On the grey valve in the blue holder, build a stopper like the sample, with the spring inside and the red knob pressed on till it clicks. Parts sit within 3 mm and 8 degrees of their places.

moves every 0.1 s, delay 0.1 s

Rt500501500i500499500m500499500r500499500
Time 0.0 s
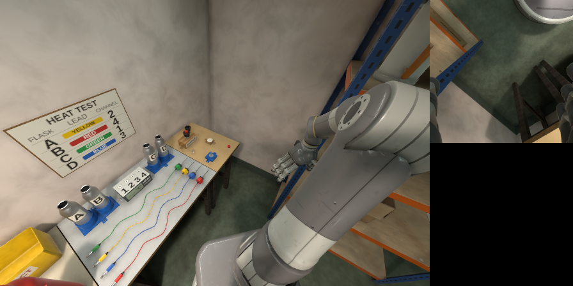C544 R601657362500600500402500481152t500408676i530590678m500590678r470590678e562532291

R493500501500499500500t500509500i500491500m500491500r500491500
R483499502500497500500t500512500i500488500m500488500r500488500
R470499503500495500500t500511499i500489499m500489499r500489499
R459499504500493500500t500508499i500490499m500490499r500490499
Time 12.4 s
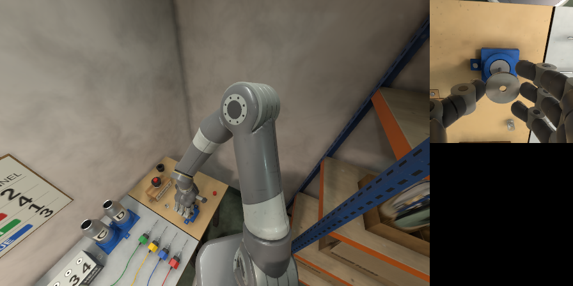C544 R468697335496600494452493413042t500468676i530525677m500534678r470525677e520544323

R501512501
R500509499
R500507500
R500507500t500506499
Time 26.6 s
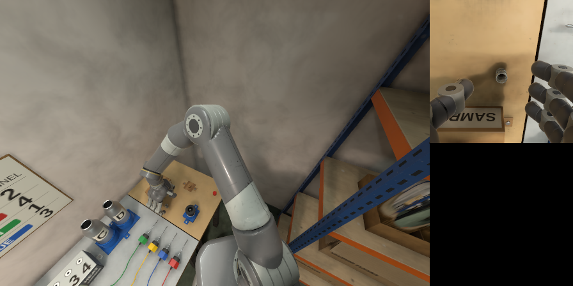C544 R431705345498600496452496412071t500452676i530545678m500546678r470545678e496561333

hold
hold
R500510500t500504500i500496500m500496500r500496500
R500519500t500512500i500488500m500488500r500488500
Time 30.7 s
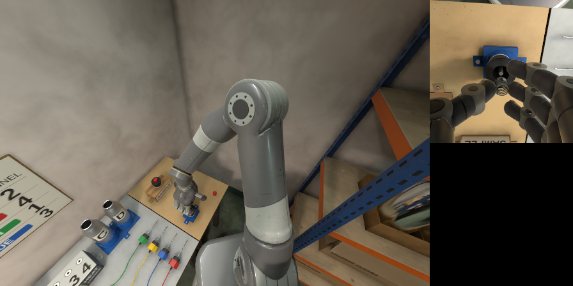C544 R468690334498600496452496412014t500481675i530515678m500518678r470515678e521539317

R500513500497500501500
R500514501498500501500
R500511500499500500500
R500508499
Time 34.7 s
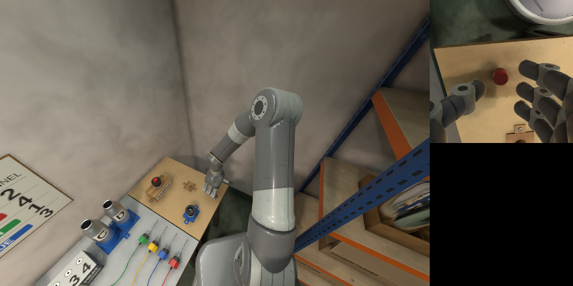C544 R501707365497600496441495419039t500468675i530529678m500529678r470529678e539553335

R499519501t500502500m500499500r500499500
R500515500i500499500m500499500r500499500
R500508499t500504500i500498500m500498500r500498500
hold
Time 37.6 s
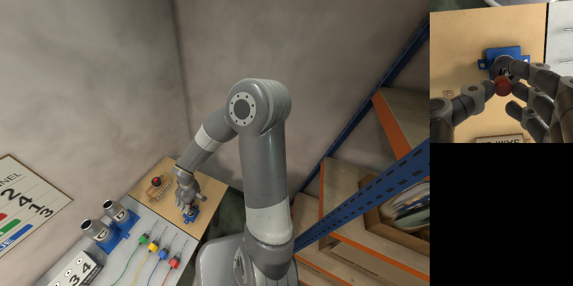C544 R468689335498600497441496419019t500480675i530518677m500523679r470517677e521538315

hold
hold
hold
hold
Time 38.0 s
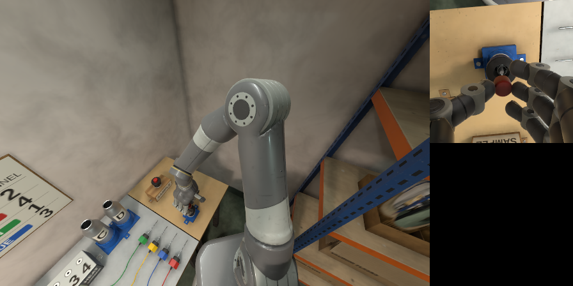C544 R468689335497600496441495419019t500480675i530518677m500523679r470517677e521538316

R500510500499500501500
R501519500498500501500
R501519500498500501500
R500513500
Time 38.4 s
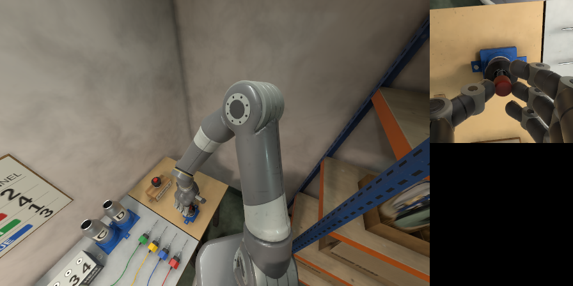C544 R468695334496600494441493420019t500480675i530518677m500523679r470517677e520542321

R500508500
R500506500
R500504500
R500503500
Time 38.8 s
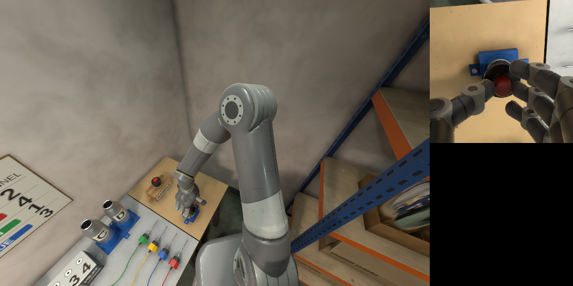C544 R468698334496600494441493419019t500480675i530518677m500523679r470517677e518544323

hold
Ri500499500m500489497
hold
hold
Rt500503499m500494498
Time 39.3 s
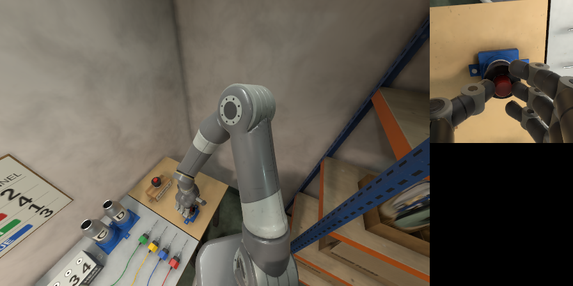C544 R468698335496600494441493419019t500480675i530517677m500523679r470517677e518544323

Rt500501500i500501500m500500499
Rt500498500i500502500m500502500r500502500
Rt500497500i500504500m500502500r500503500
Rt500496500i500505500m500503500r500505500
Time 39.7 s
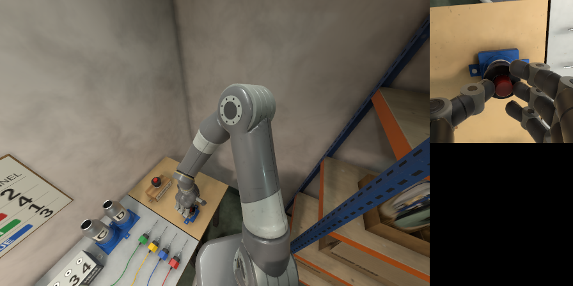C544 R468698335496600494441493419023t500479675i530519677m500525679r470519677e518544323

Rt500492500i500507500m500505499r500507500
Rt500491501i500506501m500503500r500506501
Rt500491500m500501500r500505501
Rt500496500
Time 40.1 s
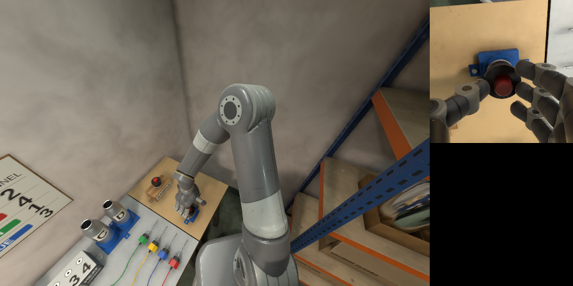C544 R468698335496600494441493419035t500470676i530526678m500529678r470525677e518544323

Rt500499500i500501500
R500496500501500499500t500501500i500501500
R500490500502500499500r500501500
R501488501502500499500t500501500
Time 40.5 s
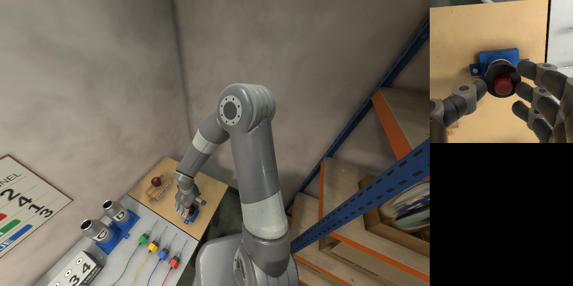C544 R468696335497600495441494419036t500469676i530527678m500528678r470527678e518542321

R504489503
R506493508
R509499513500500500500
R508504512
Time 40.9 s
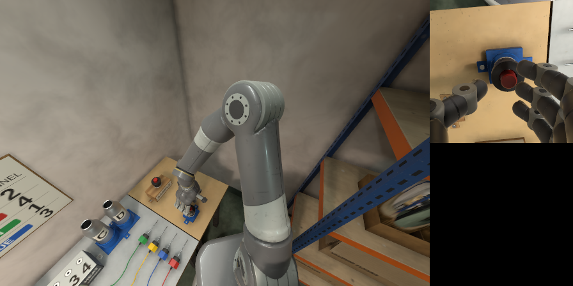C544 R471693338497600496441496419035t500470676i530527678m500528678r470527678e521541320

R504507506
R500507501
R499506500
R500506500
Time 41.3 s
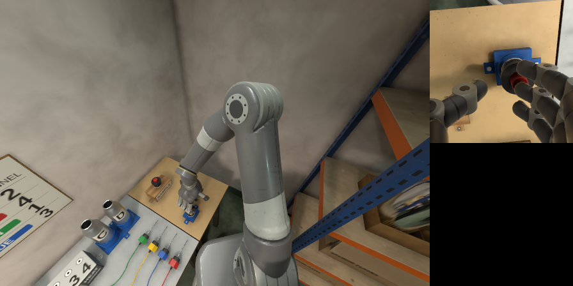C544 R471696340497600496441495419034t500470676i530527678m500527677r470527678e521542322

R501507500m500501501
hold
Rm500502502
hold
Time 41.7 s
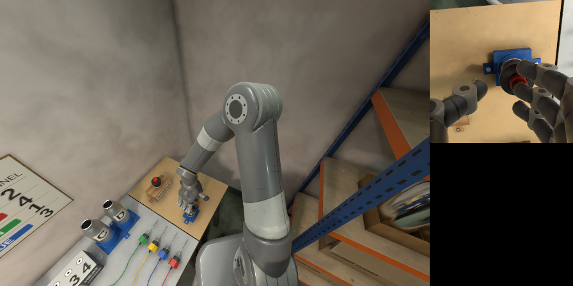C544 R471696340497600496441495419033t500470676i530527678m500526676r470527678e521543323

Rm500503503
R501503501
R501498501
R500494499m500503503
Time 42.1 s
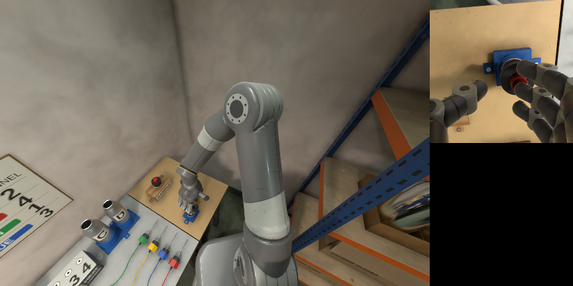C544 R472696340497600496441495419035t500470676i530527678m500528678r470527678e521542322

R498492497
R495493492m500499499
R490498486
R490504487
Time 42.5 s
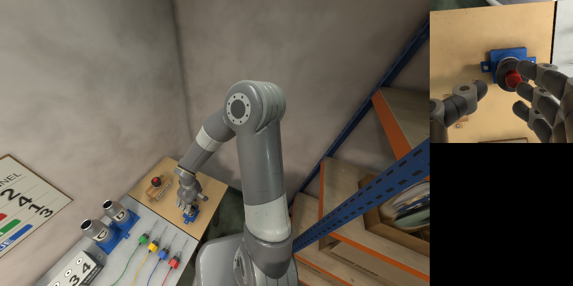C544 R469693336497600496441495419035t500470676i530527678m500528679r470527678e520541319

R495509493m500499499
R499512498
R500511500
R500506500
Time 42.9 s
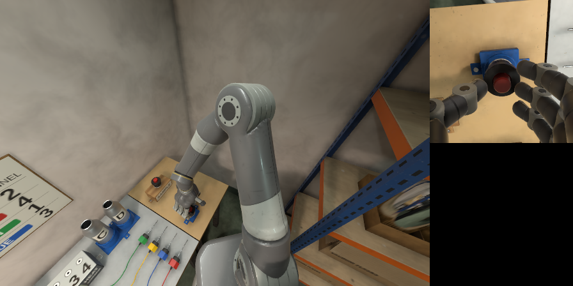C544 R468698334497600496441496419034t500470676i530527678m500527678r470527678e516543321

R500502500
hold
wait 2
Rt500504500i500496500m500496500r500497500
Rt500505500i500495500r500496500
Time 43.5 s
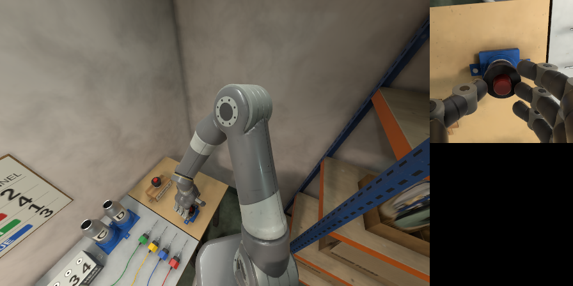C544 R468698334497600496441496419033t500471676i530526678m500527678r470527678e516543321

Ri500495500m500496500r500496500
Rt500505500i500495500m500496500r500496500
Rt500504500i500496500m500496500r500496500
Rt500504500i500497500m500496500r500496500
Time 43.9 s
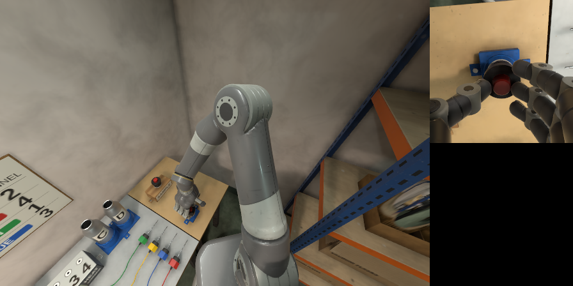C544 R468698334497600496441496419022t500476676i530520678m500522678r470522678e516543321

Rt500501500i500500499m500500499r500501500
Rt500503498i500499499m500499499r500500499
Rt500506498i500498499m500497499r500499499
Rm500496499
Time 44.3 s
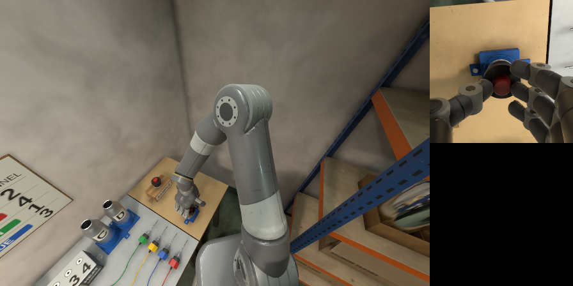C544 R468698334497600496441496419021t500478675i530519677m500522678r470521677e516543321

Ri500498500m500495499r500498500
R500498500i500498500m500494499r500498500
R500497500t500504499
Rt500505499i500498500m500493498
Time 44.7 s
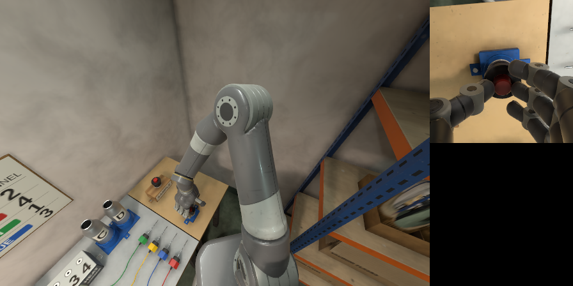C544 R468698334497600496441496419020t500479675i530516677m500522678r470518677e516543321

R501499500r500499500
Rm500493498
Ri500499500m500492498r500498500
Rt500506498
R500502500i500499500
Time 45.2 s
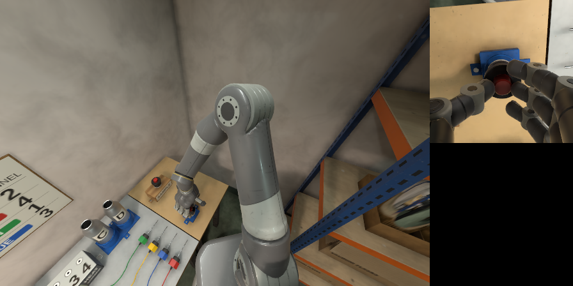C544 R468698334497600496441496419020t500479675i530515677m500522678r470517677e516543321

R500503500
hold
Rt500505499m500493498
Rt500504499
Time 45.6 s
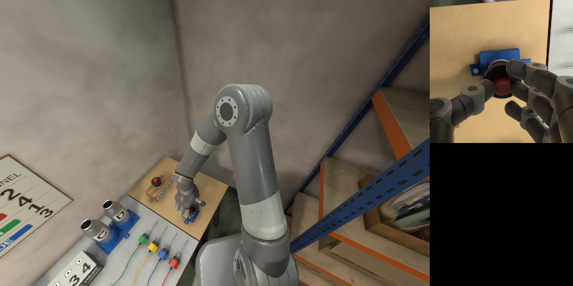C544 R468698334497600496441496419020t500480675i530514677m500522678r470516677e516543321

Ri500501500m500494498r500501500
Rt500503499m500495499
Rt500501500i500501500m500498500r500501500
Rt500499500m500501500
Rt500498500i500502500m500502500r500502500
Rt500497500i500503500m500503500r500503500
Rt500495500i500505500m500504500r500505500
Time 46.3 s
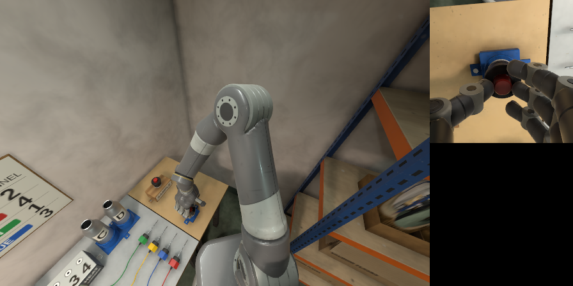C544 R468698335497600496441496419024t500478676i530517677m500525679r470519677e516543321

Rt500488500i500513501m500508500r500510501
Rt500488500m500505499r500510501
Rt500493500i500509501
hold
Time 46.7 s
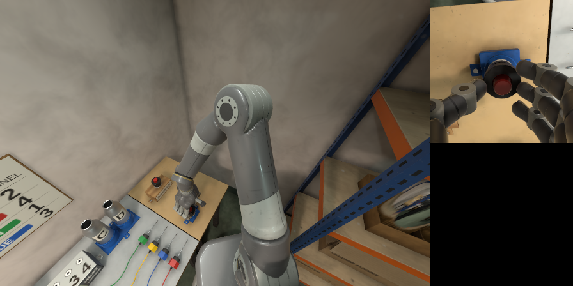C544 R468698334497600496441496419041t500467676i530529678m500531678r470528678e516543321

R500499500t500501500
R500490500501500499500t500501500r500501500
R500479499
R503467497502500499500
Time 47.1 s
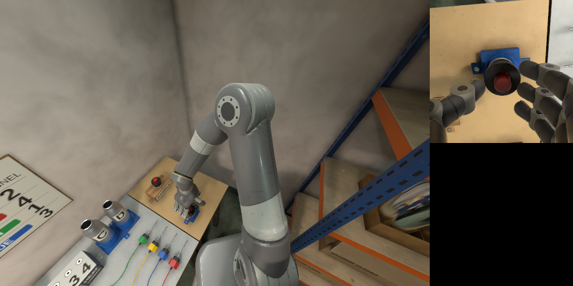C544 R468694334498600497441497419040t500467676i530530678m500531678r470530678e518540318

R506459495503500498500
R512458491
R516463488
R516472489
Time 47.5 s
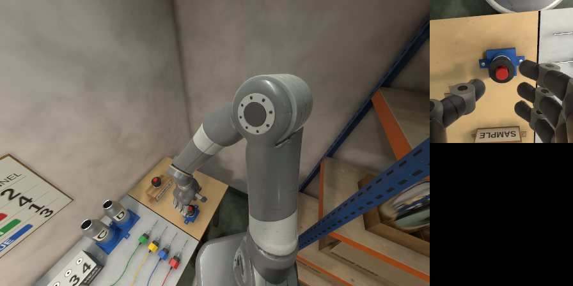C544 R473676331500600501441501419040t500467676i530530678m500531678r470530678e526530299

R512481491
R506491496
R502498499
hold
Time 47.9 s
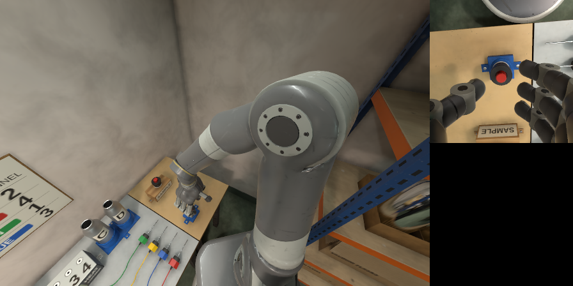C544 R476671328500600500441500419040t500467676i530530678m500531678r470530678e528527290

hold
hold
hold
hold
